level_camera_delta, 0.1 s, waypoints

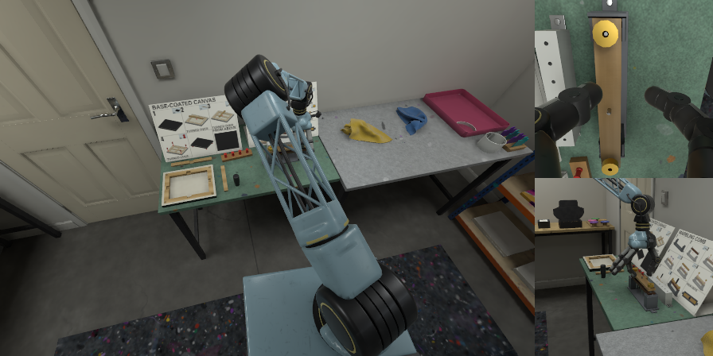R 159 812 848, 9 100 -1, 18 -3 -98, 43, tips 0 -34 176, 30 125 157, 0 32 178, -30 124 157. Camera 954, 0 80 60, 100 0 0

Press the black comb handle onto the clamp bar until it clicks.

R435500457505457486499t500500500i500498501m500500500r500500500
